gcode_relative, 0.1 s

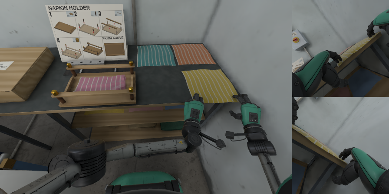R 441 -480 -22, 77 -20 -61, 59 -15 79, 67, tips 15 6 124, 24 88 125, 6 88 125, -10 40 66, -21 39 59. L 443 -271 -17, 65 -27 -71, -66 26 -70, 67, tips 15 -6 125, 24 -88 126, 6 -88 126, -10 -40 66, -22 -40 59. Base. Head -4 44. Camera 144 -5 468, 61 -5 -79, -7 -100 1

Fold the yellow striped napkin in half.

T1 G91 G1 X0.0 Y0.0 Z0.0 A0.0 B0.0 C0.0 S63.0
T2 G91 G1 X-0.8 Y0.1 Z0.1 A0.0 B0.0 C0.0 S51.9
T2 M100 (middle) 0.0 1.1 -0.8
